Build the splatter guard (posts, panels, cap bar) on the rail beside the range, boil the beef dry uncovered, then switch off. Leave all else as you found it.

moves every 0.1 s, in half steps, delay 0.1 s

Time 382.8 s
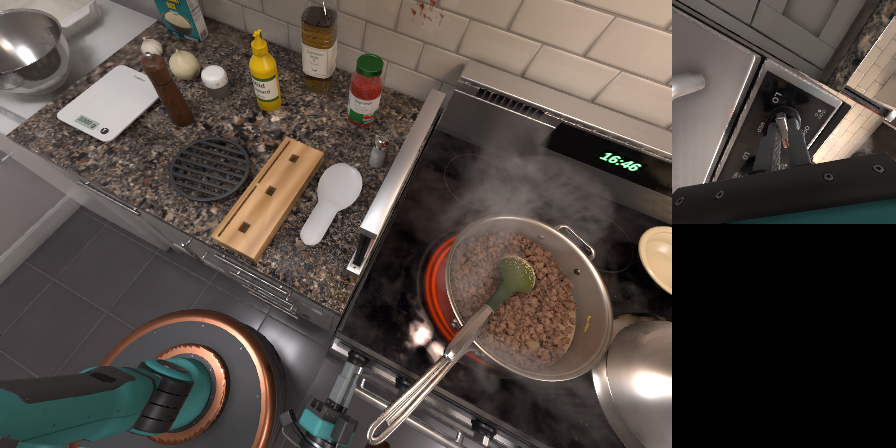C564 R518667251546500589441425530011

hold
hold
hold
hold
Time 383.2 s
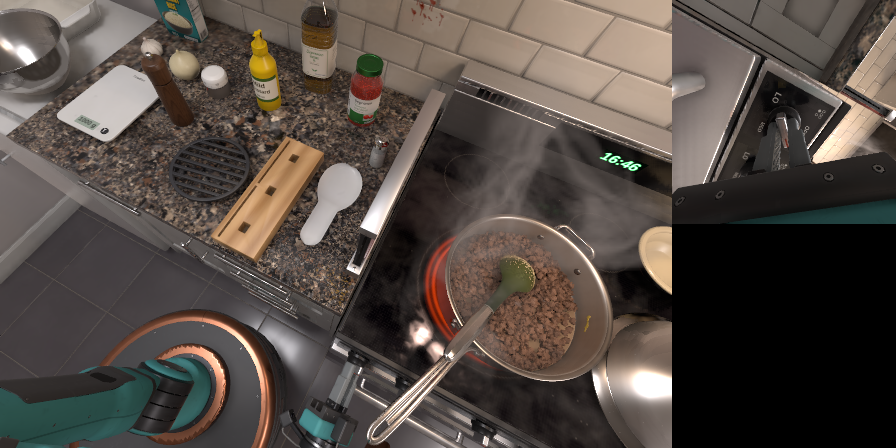C564 R518667251546500589441425530011

hold
hold
hold
hold
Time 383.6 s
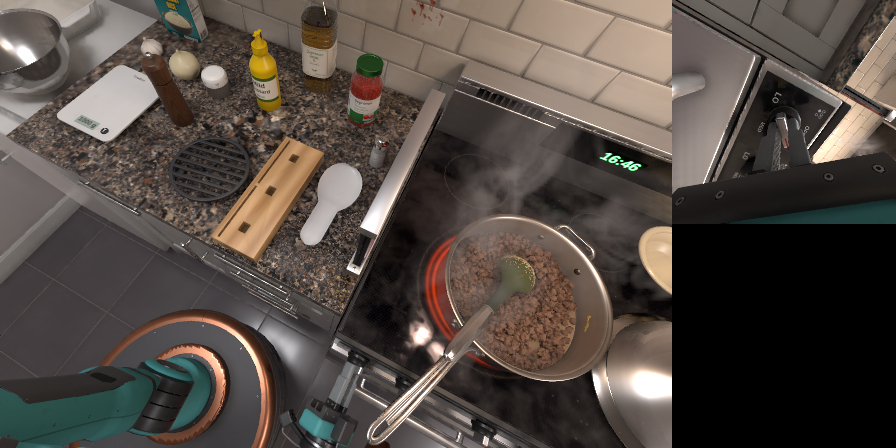C564 R518667251546500589441425530011

hold
hold
hold
hold
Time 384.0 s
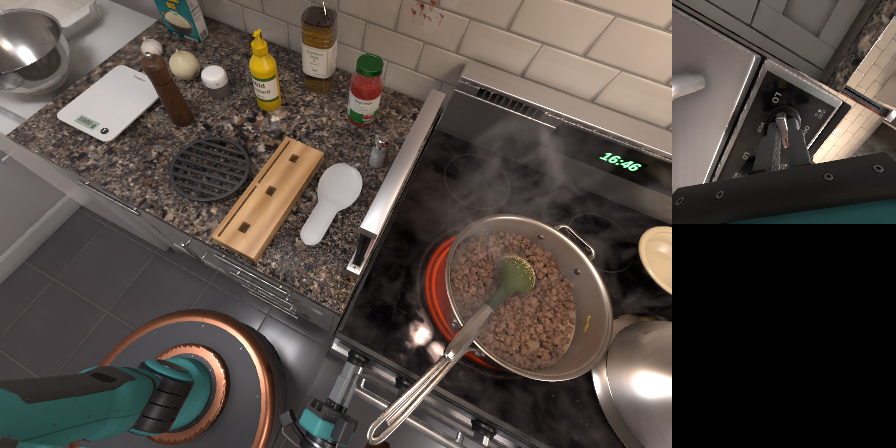C564 R518667251546500589441425530011

hold
hold
hold
hold
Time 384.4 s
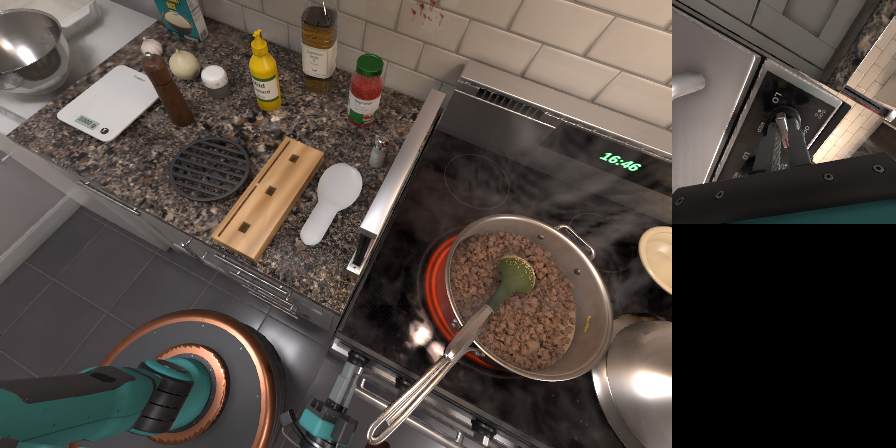C564 R518667251546500589441425530011

hold
hold
hold
hold
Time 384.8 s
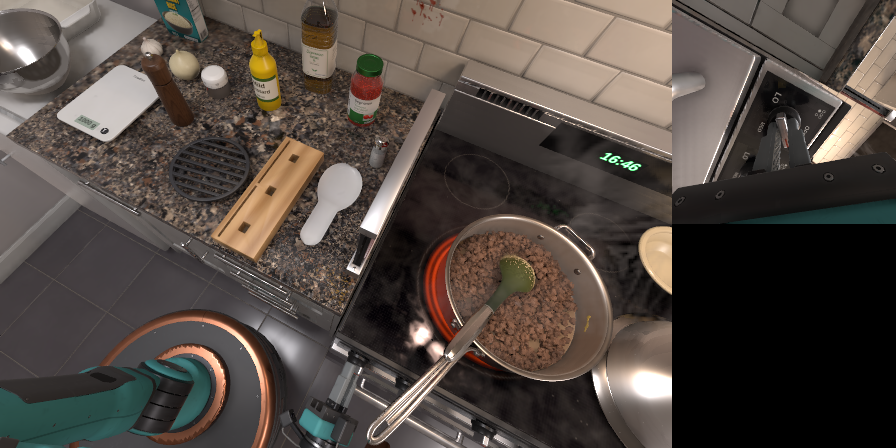C564 R518667251546500589441425530011

hold
hold
hold
hold
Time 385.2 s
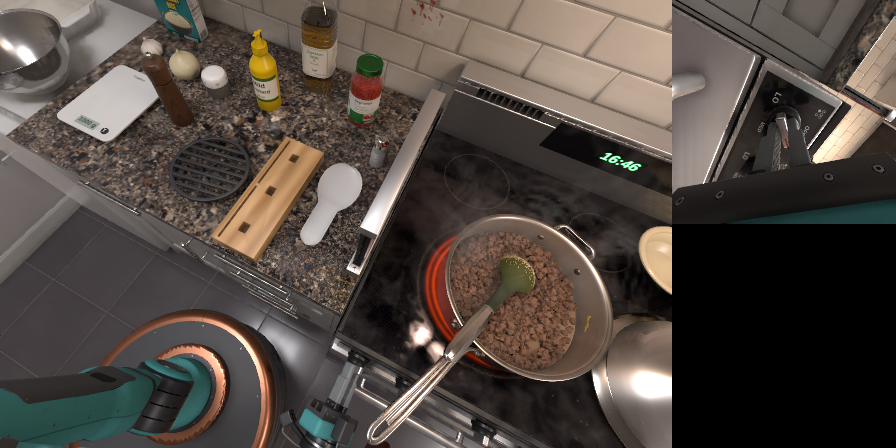C564 R518667251546500589441425530011

hold
hold
hold
hold
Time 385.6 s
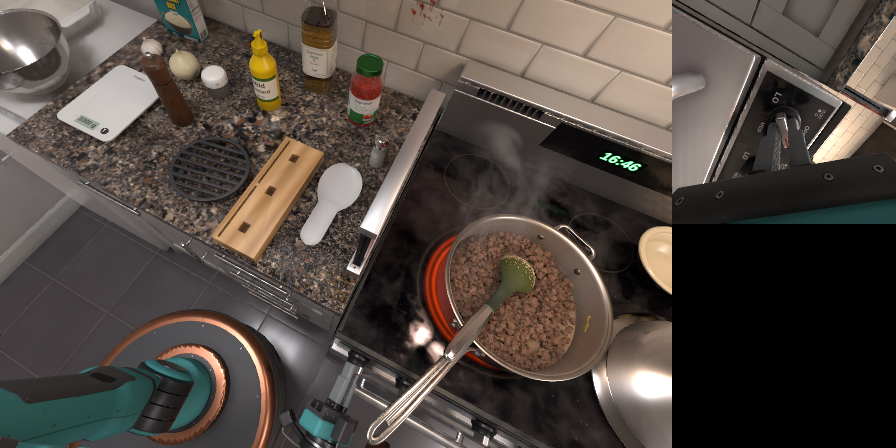C564 R518667251546500589441425530011

hold
hold
hold
hold
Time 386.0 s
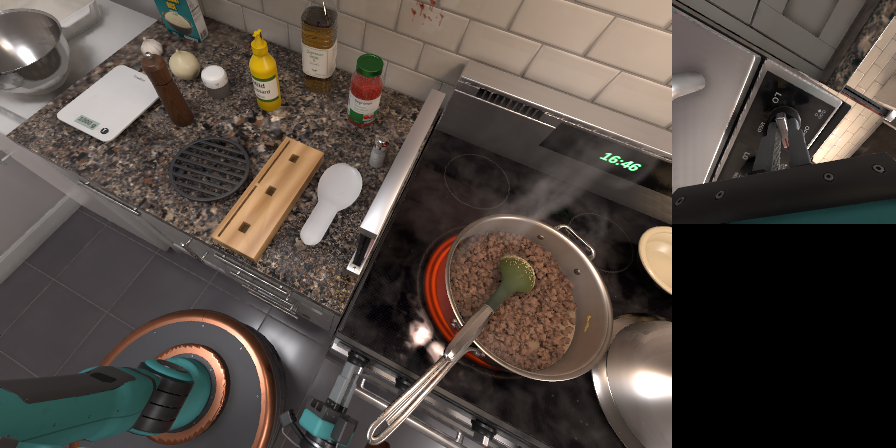C564 R518667251546500589441425530011

hold
hold
hold
hold
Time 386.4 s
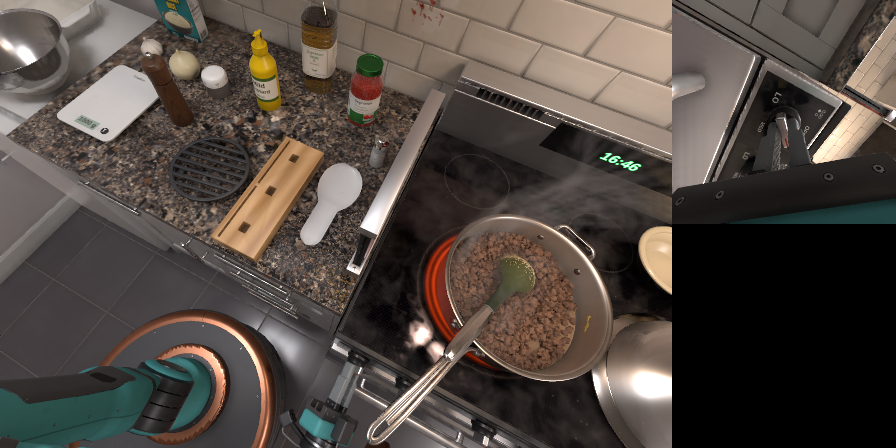C564 R518667251546500589441425530011

hold
hold
hold
hold
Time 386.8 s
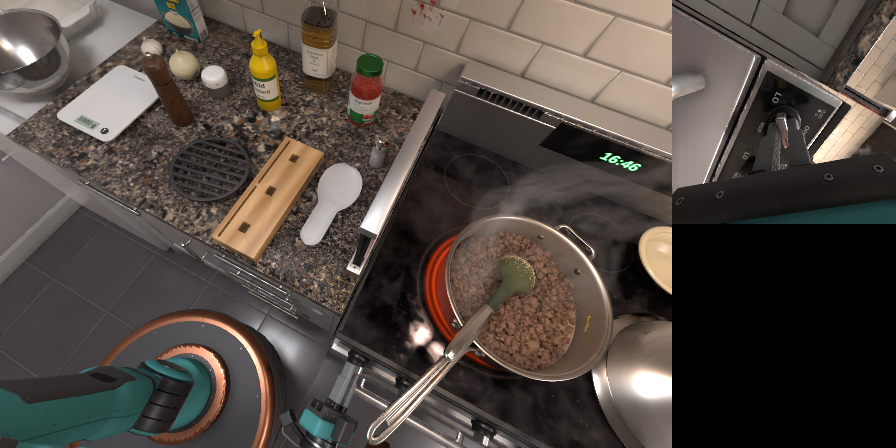C564 R518667251546500589441425530011

hold
hold
hold
hold
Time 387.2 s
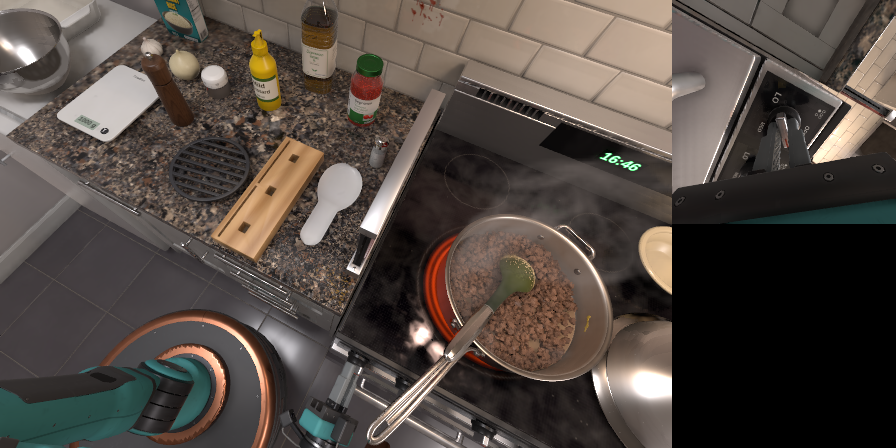C564 R518667251546500589441425530011

hold
hold
hold
hold
